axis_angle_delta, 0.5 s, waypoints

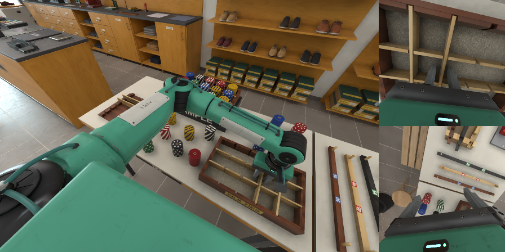R 704 -422 262, 0 1 -100, -92 -40 0, 110. L 439 -122 32, -1 1 -100, 9 100 1, 28. Base. Camera 128 32 564, 61 29 -74, 43 -90 0

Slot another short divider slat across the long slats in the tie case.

right position: 0.0 0.0 0.0; rotation: -1.00 0.09 0.03 0.1
left position: 1.0 6.3 5.9; rotation: 0.02 0.00 1.00 7.2
base: 0.0 0.0 0.0
